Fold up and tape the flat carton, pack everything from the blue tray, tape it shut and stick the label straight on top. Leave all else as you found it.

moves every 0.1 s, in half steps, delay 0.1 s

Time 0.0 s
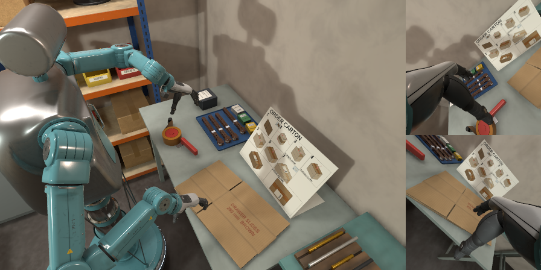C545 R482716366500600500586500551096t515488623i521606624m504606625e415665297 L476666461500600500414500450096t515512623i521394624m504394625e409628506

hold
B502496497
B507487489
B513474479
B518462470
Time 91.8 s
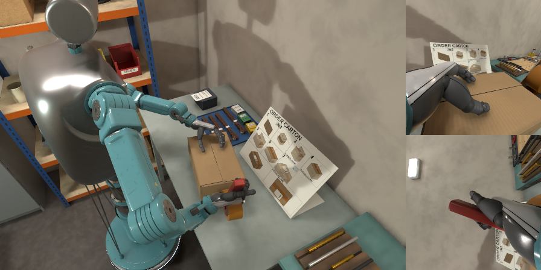C545 R525663373530428562595518476000t565596579i521542580m505542570e467638320 L505702437524563426403511479068t520493625i521413626m506407625e403672496

R498448518504500500500i501501490m501502492 Lt496502500
R497448525499500498500 Li500498500
R493448533495500498500i501501490 Lt495503500
R491452540493498498500 Lm498501501
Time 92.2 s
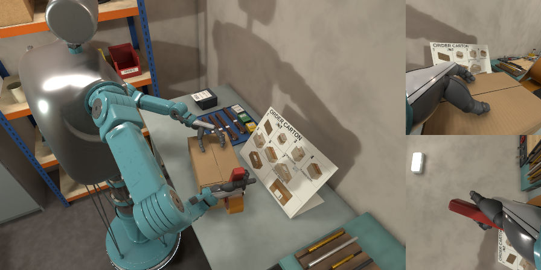C545 R525653376529432567596515474000t565596579i522542578m505541569e472627318 L505702437524563426403511478070t520494625i521410626m506408624e403672496

R487460544490498495500m501502492 Li500499500
R484470547487498494500i501500491
R482474549485496493500
R485478551483496494500
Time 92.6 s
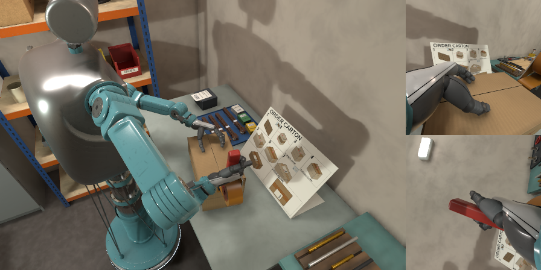C545 R522647385525441577596507474000t565596579i522541578m505541568e479618320 L505702437524563426403511478070t520494625i521409626m506408625e403672496

R488484554481496494500
R488490554481496494500
R488494554481496494500
R489498551478498493500
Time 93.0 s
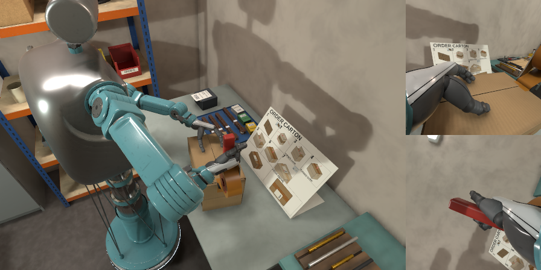C545 R519645396520455587597497476000t565596579i522541577m505541568e482614322 L505702437524563426403511478070t520494625i521409626m506408625e403672496

R489502551478498493500i500500491
R490502553479498495500
R488504554477500496500
R489508556477500496500
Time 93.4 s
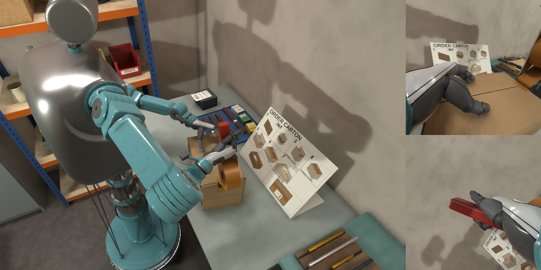C545 R516646407518470594597488478000t565596579i521541577m505541568e481615321 L505702437524563426403511478070t520494625i521409626m506408625e403672496

R490510557479500495500
R488512558481500496500
R487512561482500498500
R487514563484500497500
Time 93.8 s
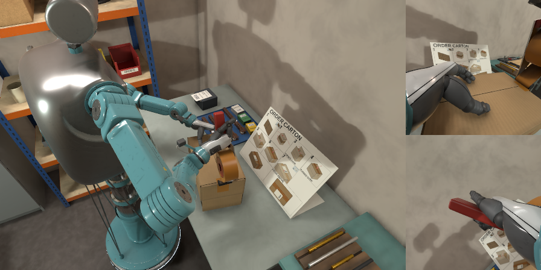C545 R513649419517486597596481480000t565596579i521541577m505541568e477623320 L505702437524563426403511478070t520494625i521409626m506408625e403672496

R486516565487500499500
R486518565487500499500
R487518567487500499500
R487518567489500498500
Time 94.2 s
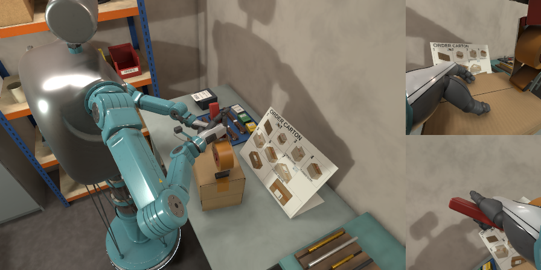C545 R510652433517498598596477483000t565596579i521541577m505541568e472639323 L505702437524563426403511478071t520495625i521409626m506408625e403672496

R486518570489500498500
R486516571490500497500
R487514573493498498500
R487512567493498498500
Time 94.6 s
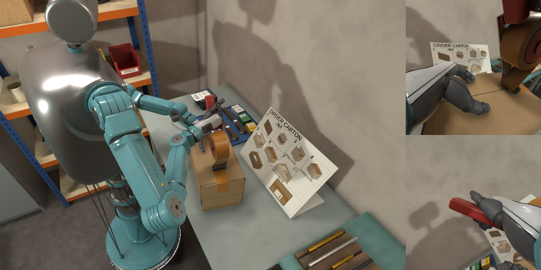C545 R507656448517507598595473485000t565596579i521541577m505541568e470654333 L505702437524563426403511478071t520495625i521409626m506408625e403672496

R492508541
R497502516
hold
hold
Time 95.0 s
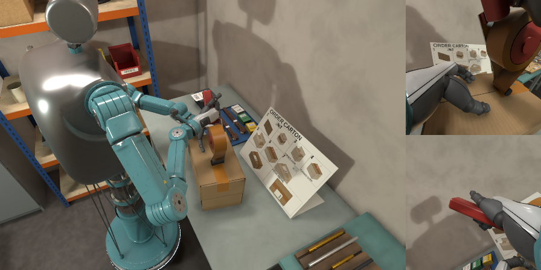C545 R505657455517510598595472487000t565596579i521541577m505541568e470661341 L505702437524563426403511478071t520495625i521409626m506408625e403672496

hold
hold
R502502499
R504504499
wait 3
L494488500499500498500e493500509
L485466501495500491500
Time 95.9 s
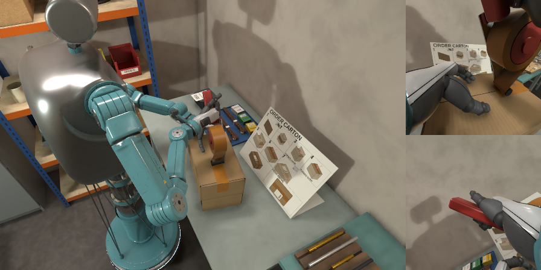C545 R505657455517510598595472487000t565596579i521541577m505541568e470661341 L505702437524563426403511478071t520495625i521409626m506408625e403672496

L470458505486500473500t497502500
L448472509481498456500t499502500i500499500
L420484509482500447500
L404494506488504445500
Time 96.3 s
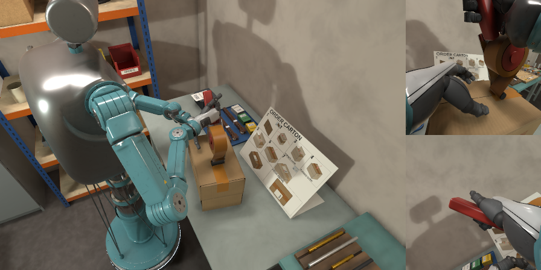C545 R506657455517511598595472487000t565596579i521541577m505541568e470661340 L499696438535552422406526476073t515497625i521409626m504409625e394675500

L406520518501504446500
L422548532517500449500
L451560546529496453500
L479560551531494458500
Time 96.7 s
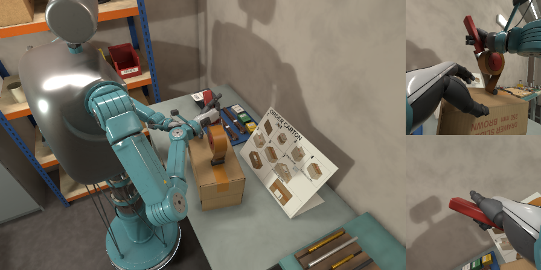C545 R505657455517511598595472487000t565596579i521541577m505541568e470661340 L481699442551537422423560478074t515498625i521408626m504409625e380676509

L494558534520496473500
L499554513
L501536502
L502514499
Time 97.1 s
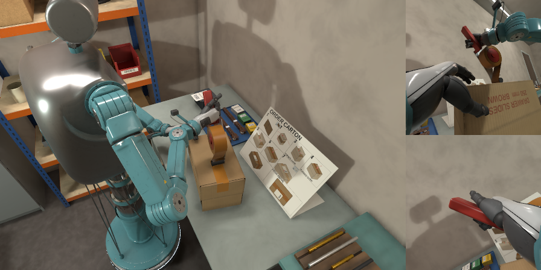C545 R506657455517511598595472487000t565596579i521541577m505541568e470661340 L478711450561537430438577486074t515498625i521409626m504408625e382676507

hold
hold
R495510532497502499500 Lm499505501
R487518563490502497500
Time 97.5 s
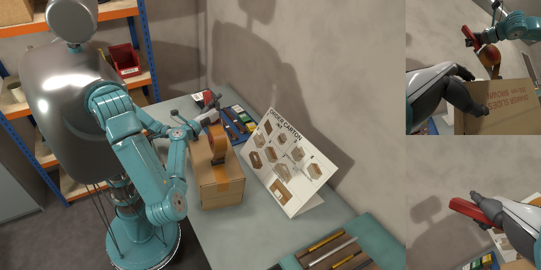C545 R505657455516510598595472487000t565596579i521541577m505541568e470661340 L478712450561536429438577486076t515498625i521409626m505405625e382676506

R484522581489500498500 Lm498506500
R484524581489498498500 Lm498507500
R483524579488500496500
R483526579488500496500 Lm498507500
